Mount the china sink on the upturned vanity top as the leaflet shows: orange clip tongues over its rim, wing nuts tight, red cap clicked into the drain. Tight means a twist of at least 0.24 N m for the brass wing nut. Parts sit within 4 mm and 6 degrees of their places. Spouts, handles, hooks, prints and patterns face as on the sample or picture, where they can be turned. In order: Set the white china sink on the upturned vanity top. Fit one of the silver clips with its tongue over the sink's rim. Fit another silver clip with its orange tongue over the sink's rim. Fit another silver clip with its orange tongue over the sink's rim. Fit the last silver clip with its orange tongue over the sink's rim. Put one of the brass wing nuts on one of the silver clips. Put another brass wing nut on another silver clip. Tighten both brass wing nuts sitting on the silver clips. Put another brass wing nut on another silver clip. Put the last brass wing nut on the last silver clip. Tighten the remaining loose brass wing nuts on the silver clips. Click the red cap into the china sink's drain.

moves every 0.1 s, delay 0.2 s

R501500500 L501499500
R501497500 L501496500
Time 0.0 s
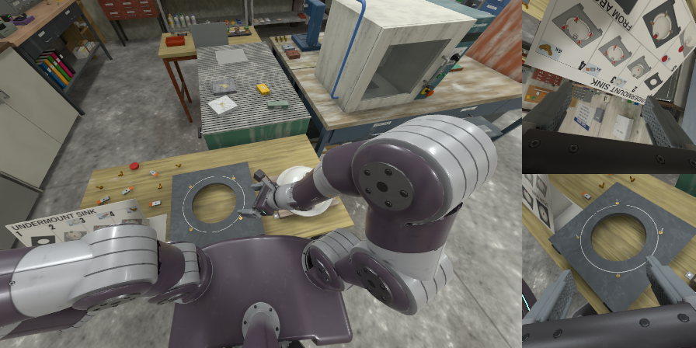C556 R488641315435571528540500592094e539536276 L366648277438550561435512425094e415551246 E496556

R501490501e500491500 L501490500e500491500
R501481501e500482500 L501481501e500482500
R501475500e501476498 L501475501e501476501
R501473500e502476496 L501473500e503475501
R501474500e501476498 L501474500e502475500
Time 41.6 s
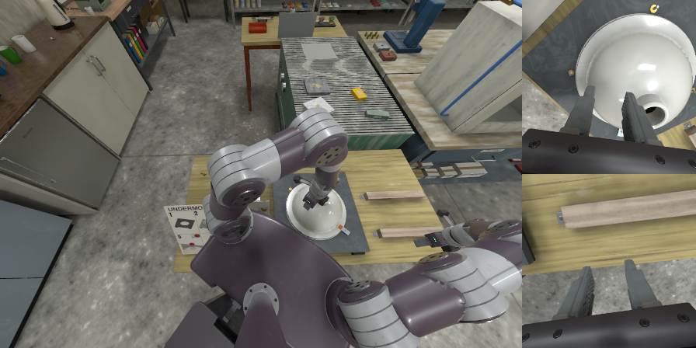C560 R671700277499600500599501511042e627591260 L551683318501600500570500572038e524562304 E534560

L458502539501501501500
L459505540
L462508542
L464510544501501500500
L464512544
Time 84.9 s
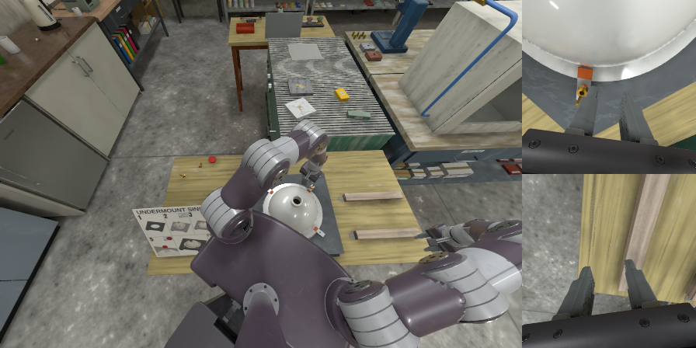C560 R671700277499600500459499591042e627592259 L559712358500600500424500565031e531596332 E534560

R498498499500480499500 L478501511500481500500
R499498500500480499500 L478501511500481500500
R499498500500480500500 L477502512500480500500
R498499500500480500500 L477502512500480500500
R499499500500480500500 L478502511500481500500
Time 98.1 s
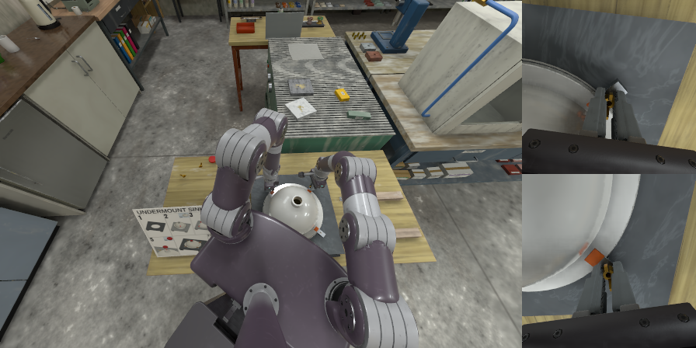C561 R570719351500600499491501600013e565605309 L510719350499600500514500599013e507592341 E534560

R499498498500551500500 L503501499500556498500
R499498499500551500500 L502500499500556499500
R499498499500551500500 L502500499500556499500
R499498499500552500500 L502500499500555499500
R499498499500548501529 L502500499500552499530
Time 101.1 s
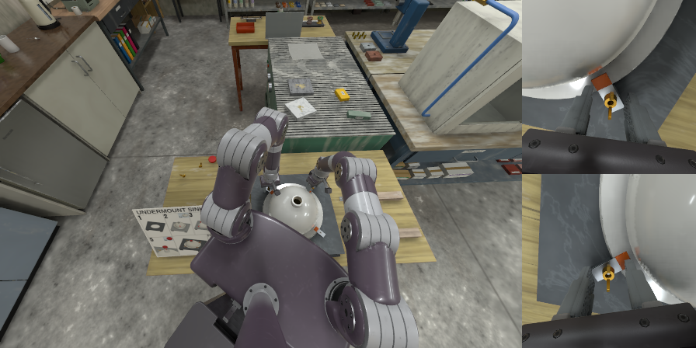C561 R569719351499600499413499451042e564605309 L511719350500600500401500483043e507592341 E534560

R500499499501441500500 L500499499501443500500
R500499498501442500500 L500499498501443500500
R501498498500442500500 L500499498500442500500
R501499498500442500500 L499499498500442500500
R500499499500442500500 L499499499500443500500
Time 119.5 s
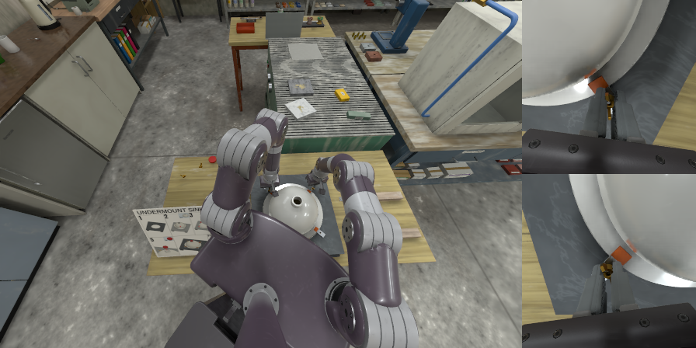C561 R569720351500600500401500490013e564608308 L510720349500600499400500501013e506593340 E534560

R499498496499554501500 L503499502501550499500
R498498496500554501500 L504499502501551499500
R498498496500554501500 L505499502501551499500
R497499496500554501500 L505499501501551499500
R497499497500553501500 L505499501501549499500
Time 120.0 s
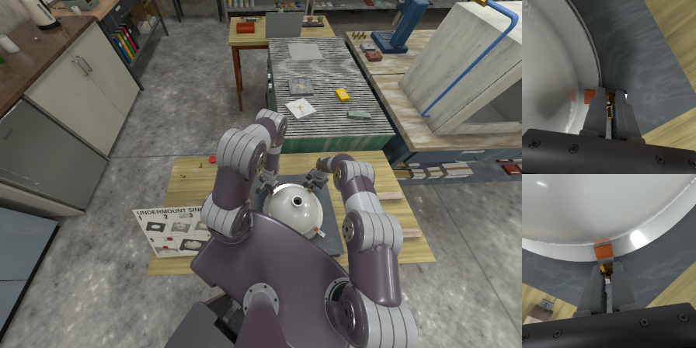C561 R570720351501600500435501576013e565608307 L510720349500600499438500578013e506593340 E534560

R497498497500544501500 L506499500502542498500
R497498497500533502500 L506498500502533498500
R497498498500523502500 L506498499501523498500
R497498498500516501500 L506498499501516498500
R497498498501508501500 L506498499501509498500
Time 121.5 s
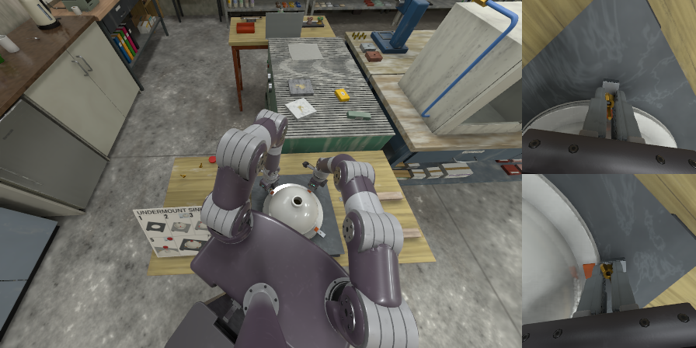C561 R570720350501600499566501575013e565608307 L510720350499600501575501566013e507593340 E534560

R498499500501530501500 L505498496499540498500
R498499500501530501500 L504498496499540499500
R498499500501531501500 L504498495499540499500
R498499500501529500530 L504498495499537499530
R499499500501518500500 L503498495499524499500
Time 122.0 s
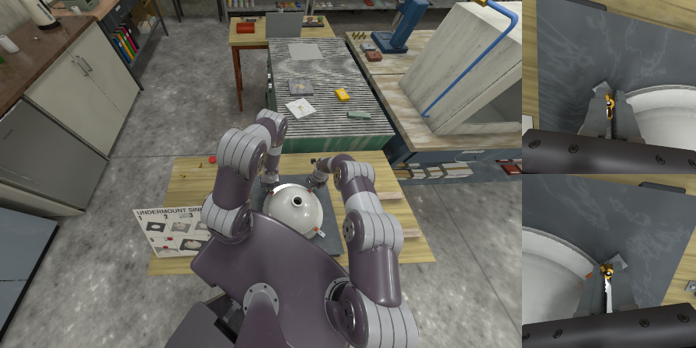C561 R570720350500600498595500530013e565608307 L510720350500600501600500502013e507593340 E534560

R499499500
hold
R499499499500496500500 L499500499500497500500
R499499499500478500500 L500499499500478500500
R500499499500458500500 L500499499500458500500
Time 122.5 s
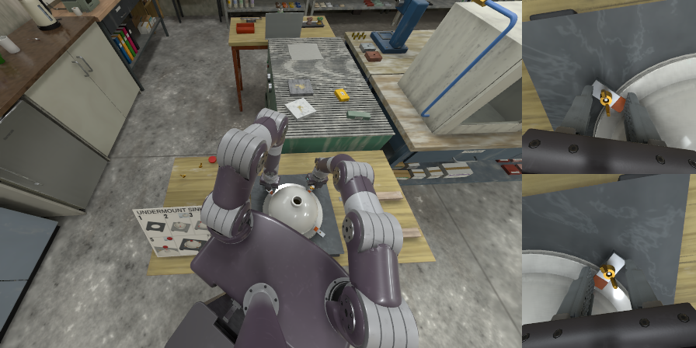C560 R569720351500600499600500509043e564608308 L511720350500600500597500474043e506593341 E534560

R501499499501448501500 L500499499500448500500
R501499498500446501500 L500499499500446500500
R500499498500445500500 L500499499500445500500
R500499498500445500500 L500499498500446500500
R500499499500445500500 L500499498500446500500
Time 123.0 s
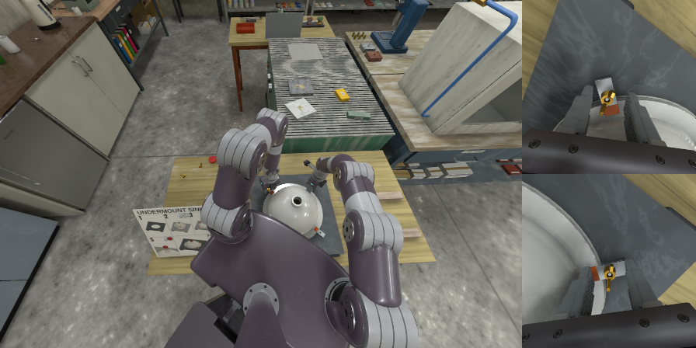C561 R569720351500600499564501577043e564608308 L511720350500600500587499550043e506593341 E534560

R500499499500446500500 L500499499500446500500
R500499498500446500500 L500499499500446500500
R500499498500446500500 L500499499500447500500
R500499499500449500500 L500499499500450500500
R500499499500452501500 L500499498500453500500
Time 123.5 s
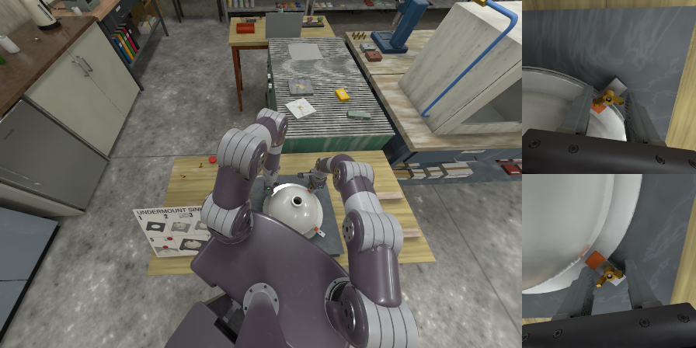C561 R569720351500600499472501596043e564608307 L511720350500600500506500600043e506593341 E534560

R500499498500452501500 L500499498500452500500e500501498
R501499498500449500500 L500499499500449500500
R501499499500446500500 L499499498500447500500
R500498499500445500500 L500499498500447500500
R500499499500459500500 L500500499500460500500
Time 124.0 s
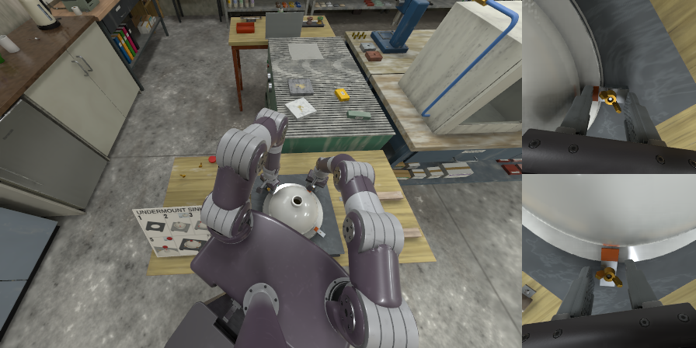C561 R569720351500600499407500537043e564608307 L511719350500600501425500567043e506592340 E534560

R500499499501480500500 L500499499500481500500
hold
R500499498500500500460 L500499498500500499460
R500499498500501500460 L500499499500500499460
R500499498500500500462 L500499499500500500475
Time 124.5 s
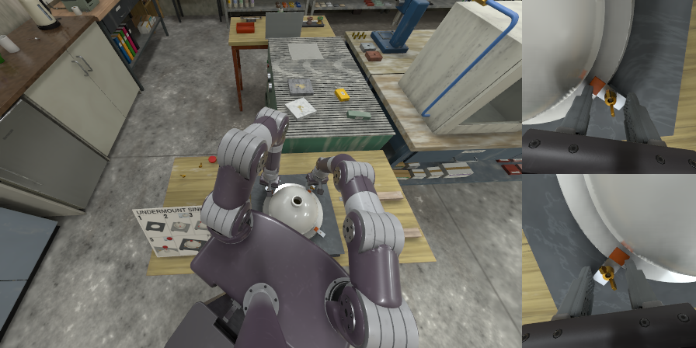C561 R569720351499600499400499490043e564608307 L511719350500600500403500526043e507592341 E534560

R499498499500500500500
hold
hold
R499498499500516500500 L502499498500517500500
R499498499500532500500 L502499498500533500500
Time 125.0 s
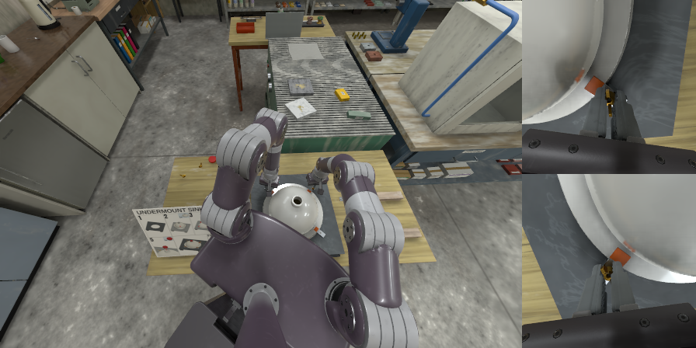C561 R570720351500600499400500491013e564608307 L510719350500600500403500526013e506592341 E534560

R499498499500540500500 L502499498500540500500
R499498499500541500500 L502499498500540500500
R499498499500541500500 L502499498500541500500
R499498498500540500500 L502499498500541500500
R499498498500540500500 L502498498500541500500
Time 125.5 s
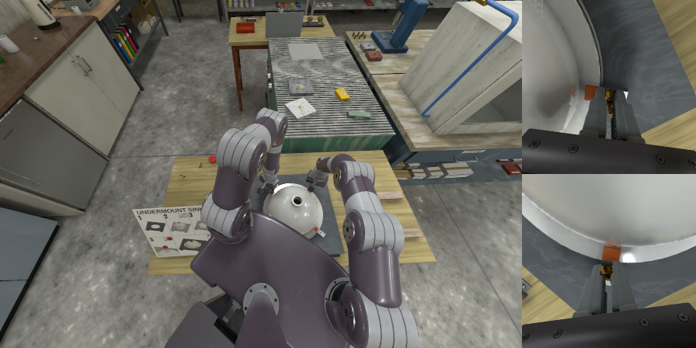C561 R569720351500600499411500546013e564608307 L511719350500600500432500574013e506592341 E534560

R499498498500541500500 L502498498500541500500
R500498498500541500500 L502498498501541500500
R500498498500541500500 L502498499501540499500
R500498498500540500500 L502498499501540499500
R500498498500540500500 L502498499501541500500
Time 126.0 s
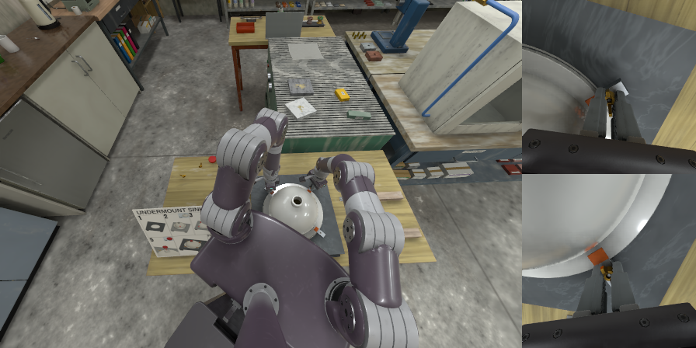C561 R569720351500600499463501593013e564608307 L511719349500600500497500600013e506592340 E534560

R500498498500541500500 L502498499501541500500
R500498498500541500500 L502498499501541500500
R500498498500540500500 L502498499501541499500
R500498498500540500500 L502498499501541499500
R500498498500541500500 L502498499501541499500
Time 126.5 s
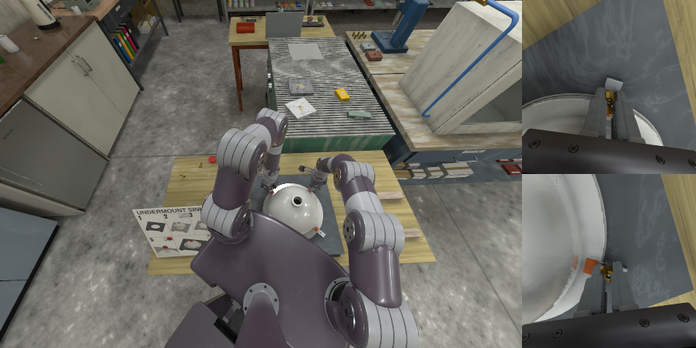C561 R569720351499600499533501595013e565608307 L511719349500600500563500578013e507592340 E534560

R500498498500541500500 L502498499501541499500
R500498497500541500500 L502498499501541499500
R500498497500540500500 L502498499501540499500
R499498497500540500500 L503498499501540499500
R499498497500538500530 L503498499501538499530
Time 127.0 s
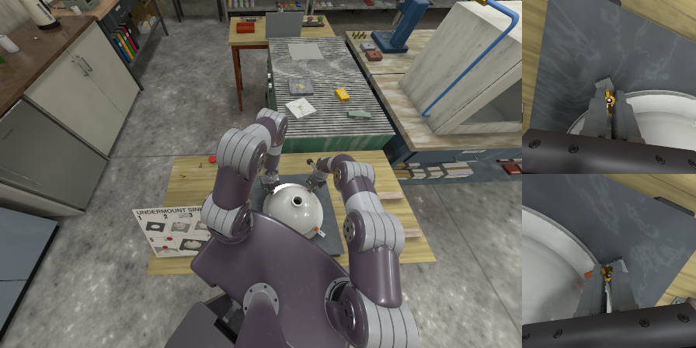C561 R569720351500600499583501556013e564608307 L510719349500600500597500524013e506592340 E534560

R499498497500525500500 L503498500500525499500
L502498499500511499500
R501499499500502500500
R500499499500497500500 L500499499501497500500
R500499499500478500500 L500499499500478500500
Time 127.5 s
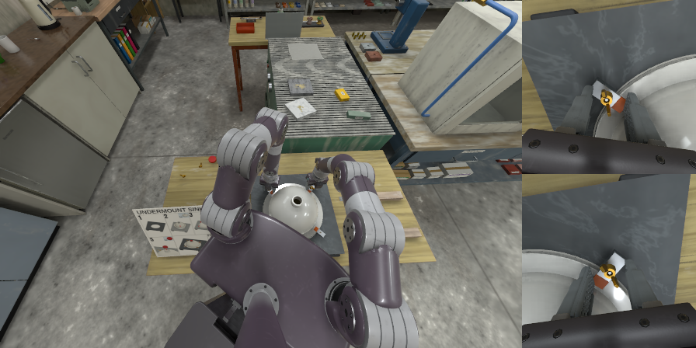C560 R569720351500600499600500509043e564608307 L511719350501600500597499474043e506592341 E534560

R500499499500458500500 L500499499500458500500
R500499499500448500500 L500499499500447500500
R500499498500446500500 L501499499500446500500
R500499498500445500500 L500499498500446500500
R500499499500445500500 L500499498500446500500
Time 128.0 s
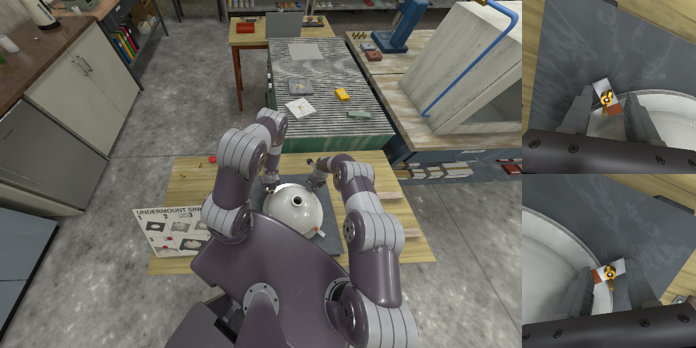C561 R569720351500600499578501562043e564608307 L511719350501600501594499533043e506592341 E534560

R500499499500445500500 L500499499500446500500
R500499499500445500500 L500500499500446500500
R501499499500445501500 L500500498500446500500
R501499498500446501500 L500499498500446500500
R500499498500446500500 L500498499500446499500
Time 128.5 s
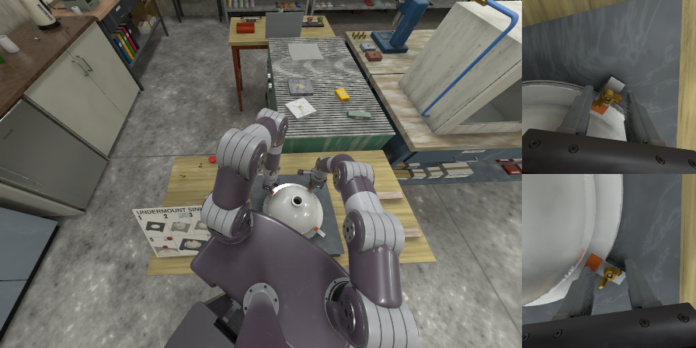C561 R569720351500600499491501600043e564608307 L511719350500600501525499597043e506592340 E534560

R500499498500445500500 L500499499500446499500
R500499499500445500500 L499499498499446500500
R500499499500446500500 L499499498499446500500
R500499499500445500500 L500499499500446500500
R500499498500449500500 L500499499500450500500
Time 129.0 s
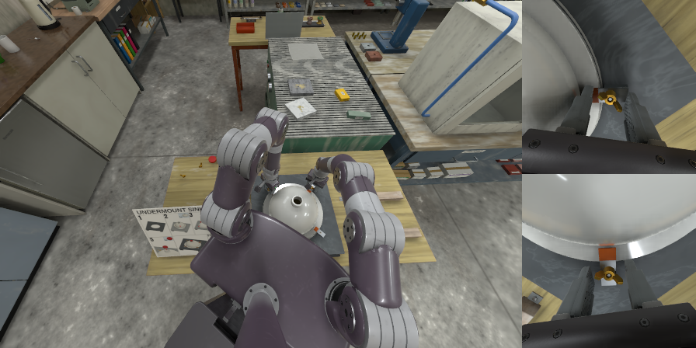C561 R569720351500600499412500548043e564608307 L511719350500600500433500574043e507592341 E534560

R500499498500467500500 L500499499500468500500
hold
hold
R501499499501500500460 L500499499500501500460
R501499499501500500460 L500499499500500500460
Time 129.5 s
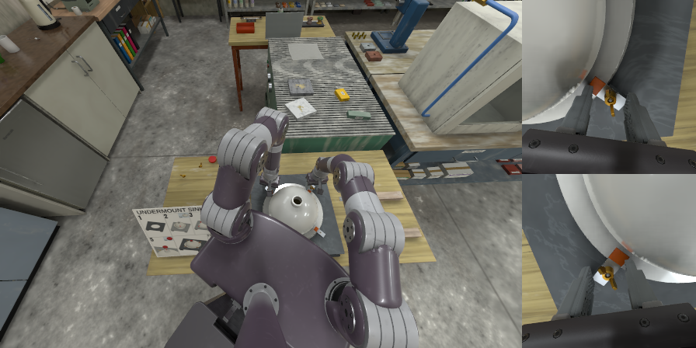C561 R569720351500600499400500491043e564608307 L511719350500600500403500525043e507592341 E534560

R500499499500500500460 L500499498500500500460
R499499499
hold
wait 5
R499499499501516501500 L502499497500516500500
R499499499501532501500 L502499497500532500500
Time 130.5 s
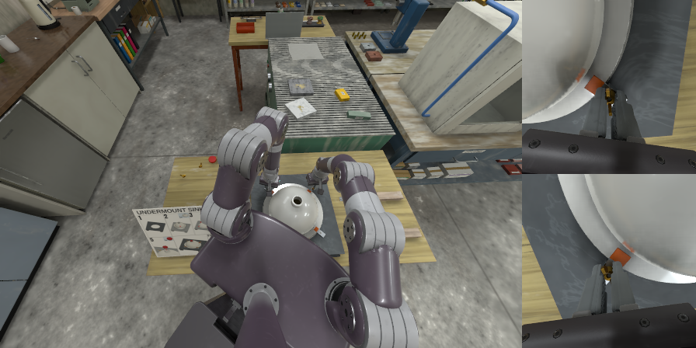C561 R570720350500600499400500491013e564608307 L510719350500600500403500525013e507592342 E534560

R499499499500540500500 L502499497500540500500
R499499499500540500500 L502499497500541500500
R499499499501540500500 L502499497500541500500
R499499499501541500500 L501499498500541500500
R500499499500541500500 L501499498500541500500
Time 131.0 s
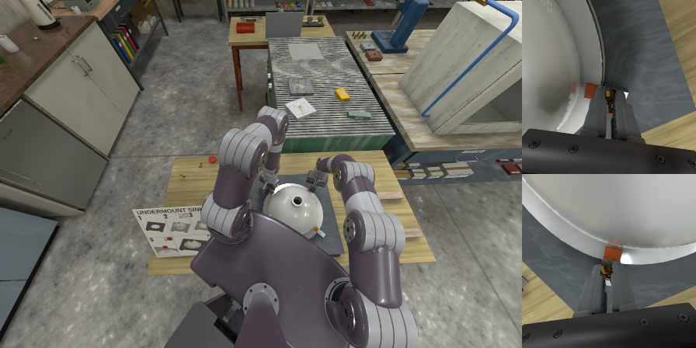C561 R570720350500600499408500539013e564608307 L511719350500600500427500568013e507592342 E534560

R500499499500541500500 L501499498500540500500
R500499499500540500500 L501499498501540500500
R500499498500540500500 L501499498501540500500
R500499498500540500500 L501499498501540500500
R500499498500540500500 L501499499500540500500
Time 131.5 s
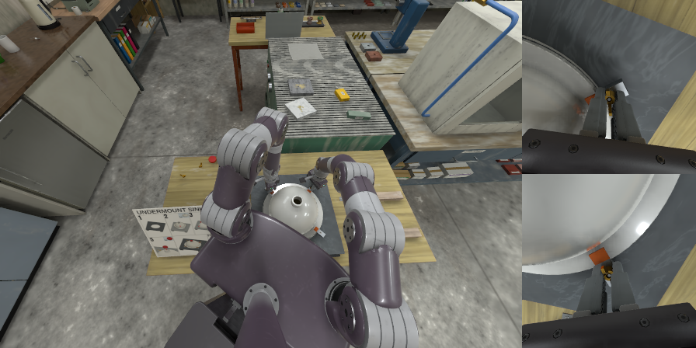C561 R569720351500600499457501590013e564608307 L511719350500600500490500599013e507592341 E534560

R500499498500539500500 L501499499500541500500
R500499498500537500500 L501499499501539500500
R500499498500489500500 L500499498501489500500
L500499499500474500500
L500499499
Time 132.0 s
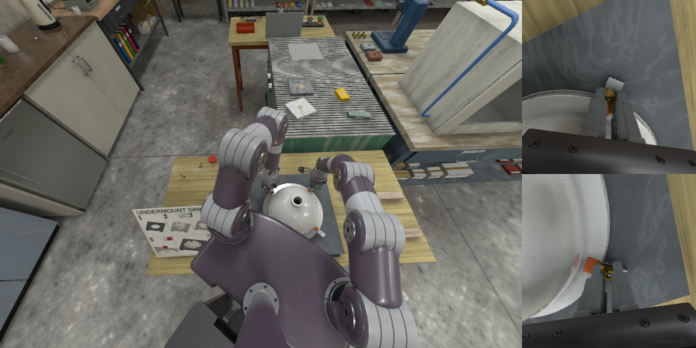C561 R569720351500600499525501597013e564608307 L511719349500600499556500583013e507592341 E534560

hold
hold
R500499498500509500500 L500499498501510500500
R500499498500517500500 L500499498501519500500
R500499498500514500500 L500499498500516500500
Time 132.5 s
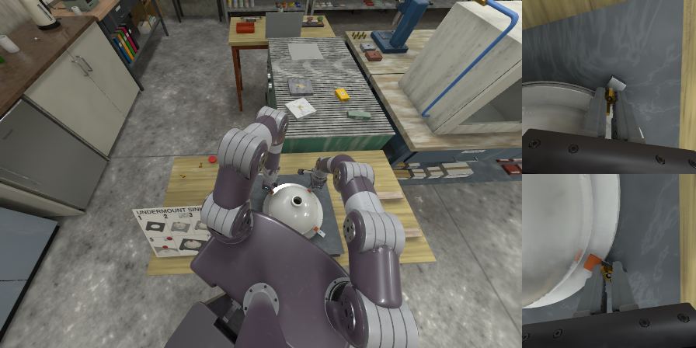C561 R569720351500600499503501600013e564608307 L511719349500600499536500593013e507592342 E534560

hold
R500499498500502500500 L500499499
hold
hold
R500499498500506500500 L500499499500509500500
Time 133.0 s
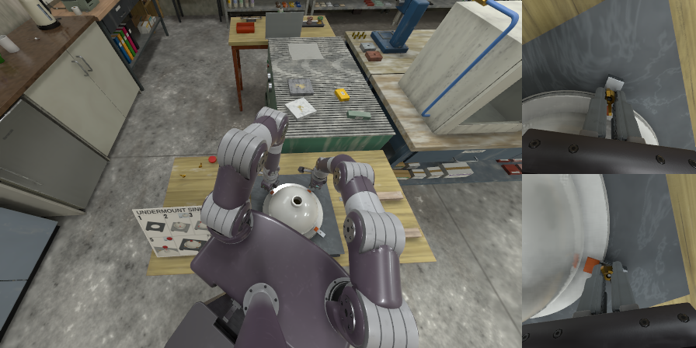C561 R569720351500600500520501598013e564608307 L511719349500600499552500585013e507592342 E534560

R500499498500511500500 L500499499500517500500
R500499498499509500500 L500499499501514500500
hold
R500499498500502500500
hold
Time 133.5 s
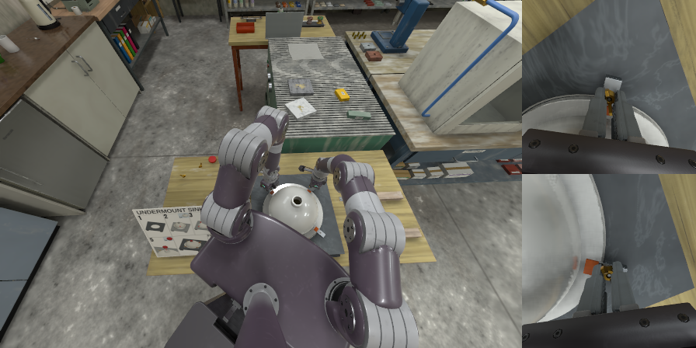C561 R569720351500600500528500596013e564608307 L510719349500600499563501578013e507592342 E534560

hold
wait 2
R500499498500505500500
R500499498500508500500
R500499498500507500500
hold
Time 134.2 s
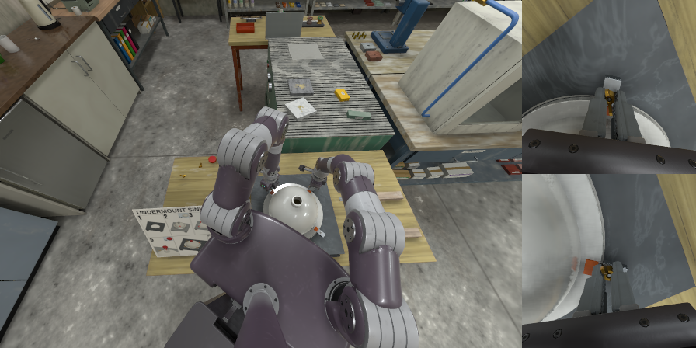C561 R569720351500600500532500595013e564608307 L510719349500600499564501577013e507592342 E534560

hold
R500499498499505500500
R500499498499508500500
R500499498500507500500
hold
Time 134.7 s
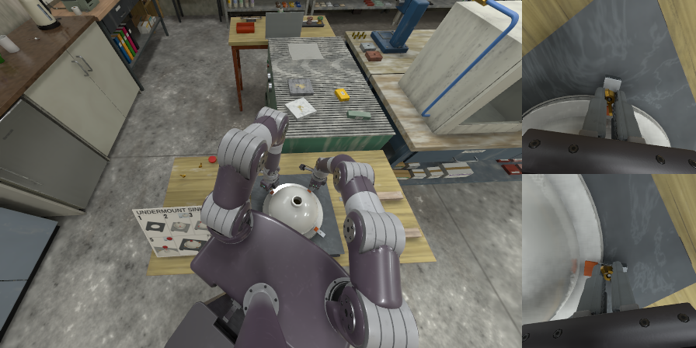C561 R569720351500600500539500592013e564608307 L510719349500600499564501577013e507592341 E534560

hold
R500499498499501500514 L500499499500502499514
hold
hold
L501499499501500500500
